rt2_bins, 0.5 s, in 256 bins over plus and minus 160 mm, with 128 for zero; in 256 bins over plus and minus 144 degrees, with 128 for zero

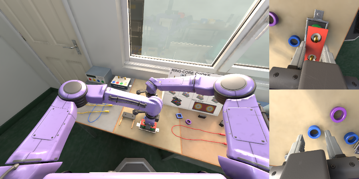R 533 -113 797, 0 0 -100, -99 -14 0, 51. L 364 -90 823, 0 0 -100, -96 27 0, 39. Base. Head 0 47. Camera 130 0 1394, 68 0 -73, 0 -100 0

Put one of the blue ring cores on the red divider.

0 128 128 128 128 128 128 117 128 128 119 128 128 128 164 128 128 128 128 128
